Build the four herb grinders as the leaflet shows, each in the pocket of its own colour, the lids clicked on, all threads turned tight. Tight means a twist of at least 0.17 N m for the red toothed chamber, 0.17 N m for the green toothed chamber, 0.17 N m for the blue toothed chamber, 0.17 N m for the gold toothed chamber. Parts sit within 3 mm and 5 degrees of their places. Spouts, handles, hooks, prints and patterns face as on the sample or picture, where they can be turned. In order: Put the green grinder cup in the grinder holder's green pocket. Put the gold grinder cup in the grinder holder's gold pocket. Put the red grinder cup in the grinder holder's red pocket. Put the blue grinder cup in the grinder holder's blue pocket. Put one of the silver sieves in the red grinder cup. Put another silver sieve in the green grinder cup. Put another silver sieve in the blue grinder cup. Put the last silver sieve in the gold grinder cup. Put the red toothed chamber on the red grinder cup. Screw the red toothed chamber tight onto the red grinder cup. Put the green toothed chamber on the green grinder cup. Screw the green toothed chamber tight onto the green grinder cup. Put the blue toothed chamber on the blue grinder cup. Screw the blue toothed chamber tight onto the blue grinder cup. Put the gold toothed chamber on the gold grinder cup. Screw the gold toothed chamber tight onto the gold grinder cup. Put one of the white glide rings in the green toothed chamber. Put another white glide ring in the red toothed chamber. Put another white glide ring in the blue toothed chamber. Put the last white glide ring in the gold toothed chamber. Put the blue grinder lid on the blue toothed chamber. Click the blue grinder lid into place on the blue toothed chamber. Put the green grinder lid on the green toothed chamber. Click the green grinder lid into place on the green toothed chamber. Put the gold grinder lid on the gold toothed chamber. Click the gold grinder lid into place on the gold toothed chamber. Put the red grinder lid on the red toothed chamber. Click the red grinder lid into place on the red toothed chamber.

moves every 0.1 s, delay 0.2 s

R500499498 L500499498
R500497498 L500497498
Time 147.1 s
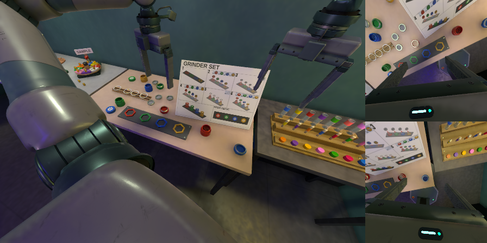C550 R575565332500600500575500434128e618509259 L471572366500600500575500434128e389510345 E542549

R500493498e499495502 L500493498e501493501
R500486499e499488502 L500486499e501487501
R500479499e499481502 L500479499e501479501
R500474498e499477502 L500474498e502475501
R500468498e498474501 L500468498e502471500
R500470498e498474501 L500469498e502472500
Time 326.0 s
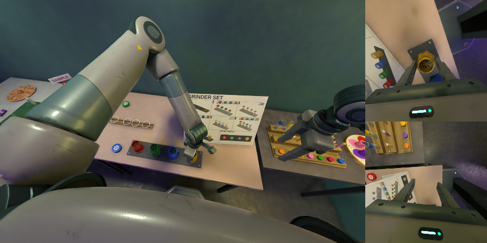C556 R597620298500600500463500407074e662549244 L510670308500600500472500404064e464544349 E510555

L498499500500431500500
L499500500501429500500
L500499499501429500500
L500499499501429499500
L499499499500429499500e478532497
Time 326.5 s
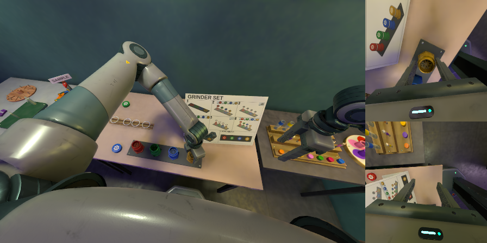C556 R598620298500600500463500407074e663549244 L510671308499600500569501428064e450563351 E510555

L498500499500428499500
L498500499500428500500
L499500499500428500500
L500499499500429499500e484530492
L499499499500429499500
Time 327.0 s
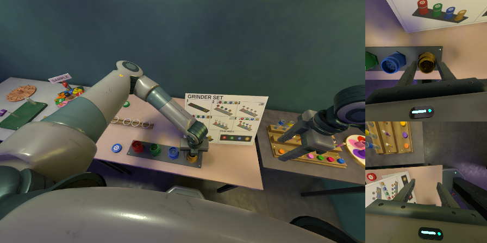C556 R598620298500600500463500407074e663549244 L510670308500600500598500519064e440578349 E510555

L499499499500429500500
L499500499500429500500
L499500500501429500500
L499500500501429500500e490529487
L499499499501432500500e493522490
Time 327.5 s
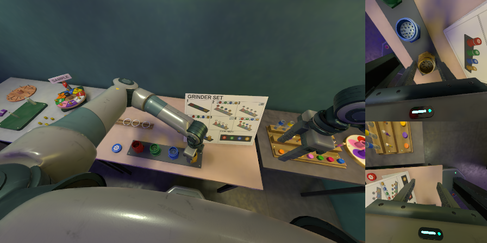C556 R598620298500600500463500407074e663549244 L510671308500600500516500599064e434592344 E510555

L499499499501436500500
L499499499500437500500
L499500499500434499500
L499500500501431499500e493531481
L499500499501429500500
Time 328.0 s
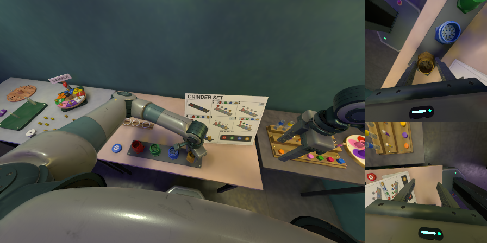C556 R598620298500600500463500407074e663549244 L510670308500600500431500572064e430604337 E510555

L499499499500429500500
L499499499500429500500
L499499499500433500500e499519485
L499500499501440500500e501506496
L499499500501457500500
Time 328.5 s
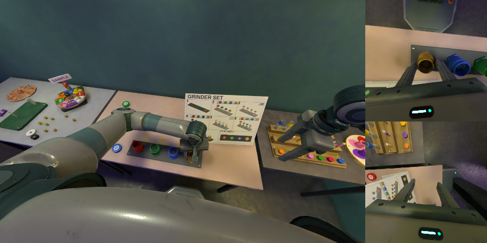C556 R598620298500600500463500407074e663549244 L510670308500600500404500471064e429618327 E510555

L499500499500477500486
L499499499500503500500
L499499499500526500500
L499500499500547500500e502474519
L499500499500561500494
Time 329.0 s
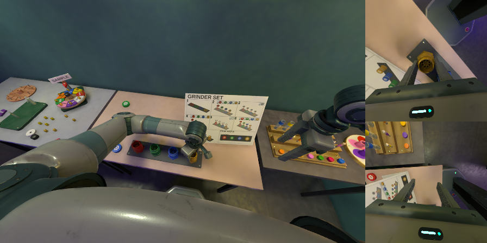C556 R598620298500600500463500407074e663549244 L510670308500600500421500439055e429617328 E510555

L499500499500568500500
L498500499500570500500
L498500499500571500500e508465521
L498500499500572500500
L498500499500572500500
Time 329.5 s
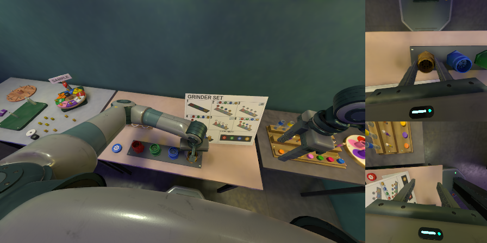C556 R598620298500600500463500407074e663549244 L510671308500600500403500525055e431603338 E510555

L498500499501571500500
L498500499501571501500e514466515
L498500499501571501500
L498500499500572501500
L498500500500572501500e516467511
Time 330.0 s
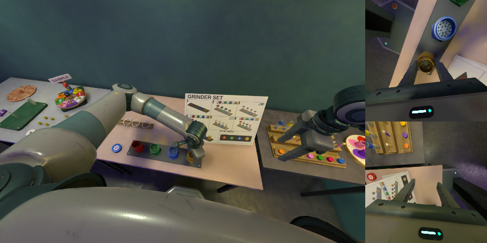C556 R597620298500600500463500407074e663549244 L510671308501600500479500598055e435588346 E510555

L498500500500572501500
L498500500501571500500e518465509
L498500500501571500500
L498501500501571500500
L498501500501572501500
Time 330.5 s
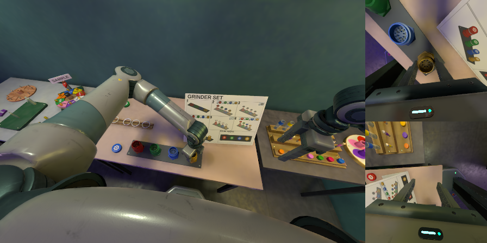C556 R597620298500600500463500407074e663549244 L510671308501600500579500562055e442573350 E510555

L498501500501572501500e525465503
L499501500501571500500
L499501500500571500500
L499501500500571500500
L499501500501572500500e530466496
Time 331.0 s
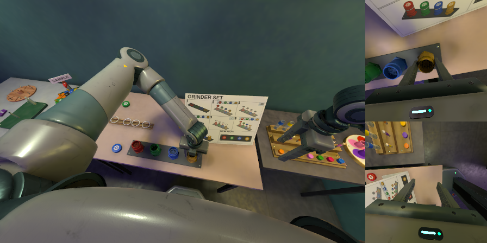C556 R597620298500600500463500407074e663549244 L510671308500600500590500457055e452558351 E510555

L499501500501572500500
L500501499501572500500
L500501499501567500500e522481494
L500501499501560500500e516489495
L499501499500544500500
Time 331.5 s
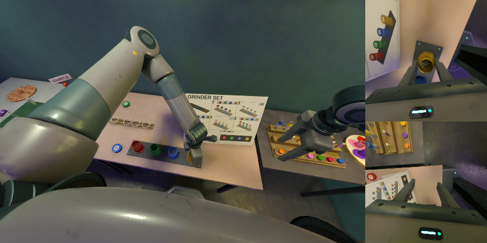C556 R597620298500600500463500407074e663550244 L510671308500600500501500400055e465544349 E510555

L499501499500524500500
hold
hold
hold
L500501499501476500510
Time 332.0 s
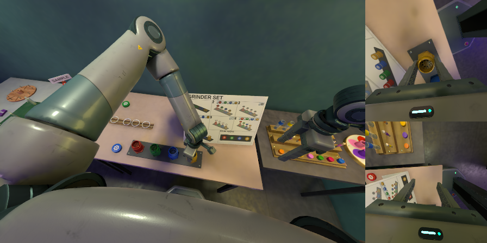C556 R597620298500600500463500407074e662549244 L510671308500600500454500411055e467541348 E510555

L500501499500453500509e468537510
L500500498500435500500
L498499499500430500500
L499499499500429500500
L500499499500429499500
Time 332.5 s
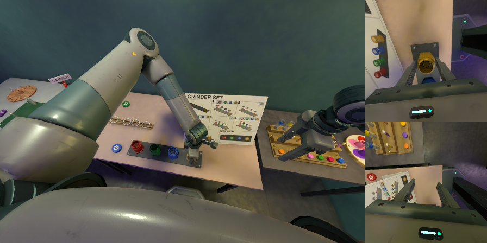C556 R597620298500600500463500407074e663549244 L510671308500600500509500400064e456554351 E510555

L500499499501429499500
L499499499501429500500
L499499499500428500500e480533496
L499499500500428500500
L499499500500428499500
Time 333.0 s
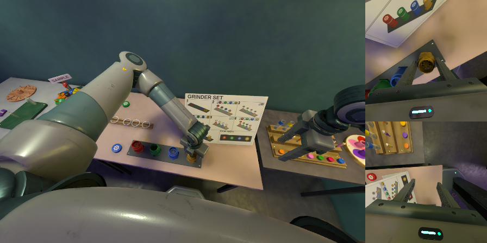C556 R597620298500600500463500407074e663549244 L510671308500600500597500474064e445570350 E510555

L499499499500429499500
L499499499500430499500e484531491
L499500499500435500500
L499500500501455500500
L499500500501482500487
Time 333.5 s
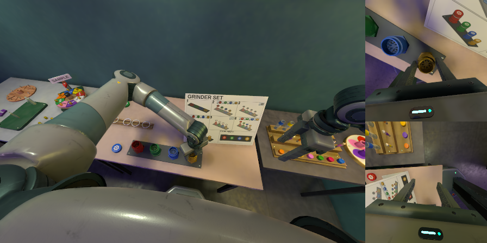C556 R598620298500600500463500407074e663549244 L510671308500600500574500567064e437584347 E510555

L499499499501518500500
L499499499500546500500
L499499499500563500500
L499499499500569500493e516467509
L499499499500571500504
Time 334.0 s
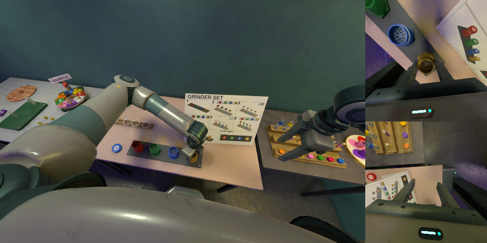C556 R598620298500600500463500407074e663549244 L510671308500600500578500562055e439581348 E510555

L499500499500571500500
L498500499500571501500e522466505
L498500499500572501500
L498500499500572500500
L499500500501573500500e525466501
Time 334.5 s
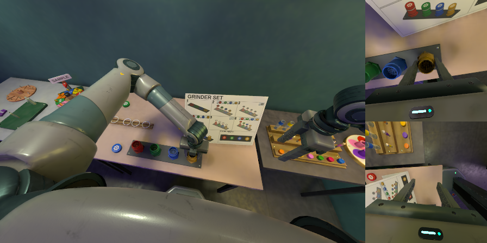C556 R597620298500600500463500407074e663549244 L510671308500600500586500450055e447566351 E510555

L498500500501573500500
L499500500501574500500
L499500499500572501500
L498500499501567501500e533468493
L499500499500547501500
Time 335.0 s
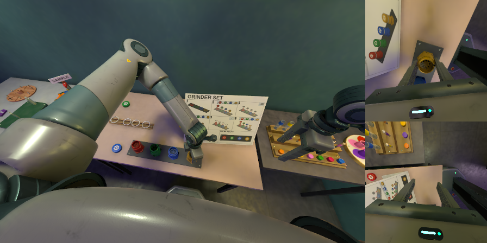C556 R597620298500600500463500407074e663549244 L510671308501600500505500400056e458552350 E510555

L498500499501525500500
hold
hold
L498499499500501500500
hold
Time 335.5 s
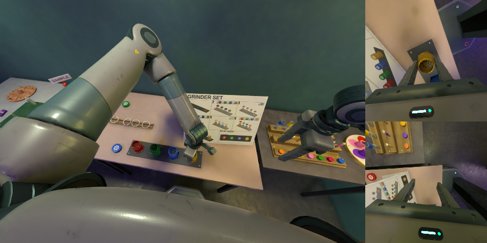C556 R597620298500600500463500407074e662549244 L510671308500600500455500411055e464546349 E510555

hold
L498499499500501500490
hold
L498499499500502500500
L498499499500508500500
L498499499500514500500
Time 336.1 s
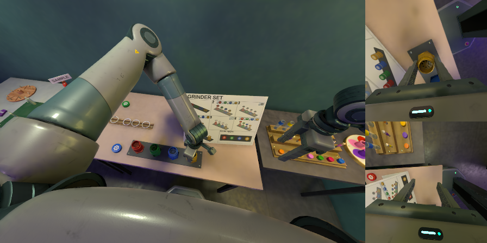C556 R597620298500600500463500407074e662549244 L510671308500600500455500411054e463546349 E510555

L499499499500519500500
L499499499500520500500
L499499499500515500500
hold
hold
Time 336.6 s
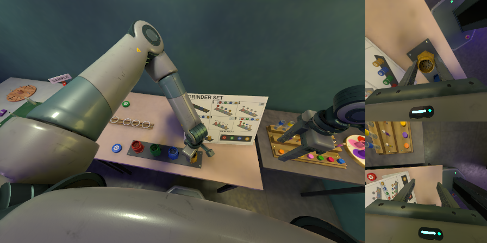C556 R597620298500600500463500407074e663549244 L510671308500600500438500421055e466543348 E510555

hold
L499499498500503500519
hold
hold
hold
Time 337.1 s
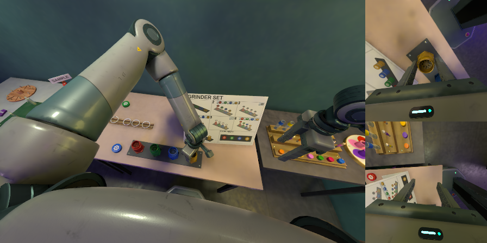C556 R597620298500600500463500407074e663549244 L510671308500600500436500423074e466543348 E510555

L499498500500499500500
L499489500500492500500
L499478500500482500500
L497468500500469500500
L493464502500459500500
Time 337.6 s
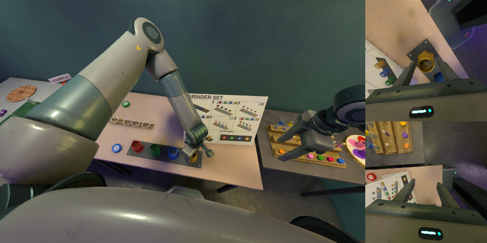C556 R597620298500600500463500407074e662549244 L510668308500600500442500418074e465541348 E510555

L481471510500453500500
L469481518500452500500
L456489526500451500500e436499506
L449493531500451500500e428498503
L445494533500451500500
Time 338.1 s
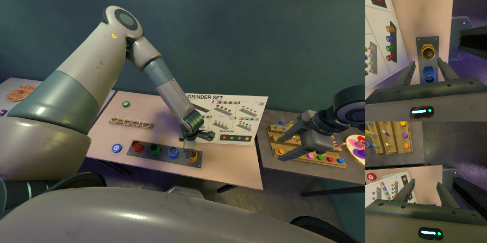C556 R597620298500600500463500407074e662549244 L500657314500600500508500400074e445537351 E510555

L444495534500451500500
L444495533500452500500e417505488
L444496534500452500500e410523480
L443498534500452500500e413528474
L442501534500451501500e423523471
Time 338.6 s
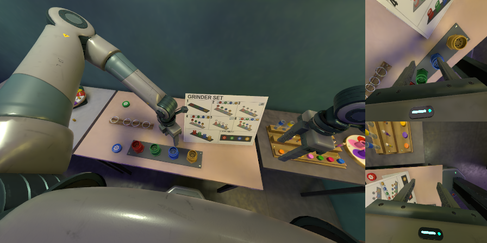C556 R598620298500600500463500407074e663550244 L476655329501600500575499434074e408539347 E510555

L443505534501451501500e431523468
L445510533501451501500e441526468
L446514533501452500500e449521468
L446516533500452500500
L446517533500452500500
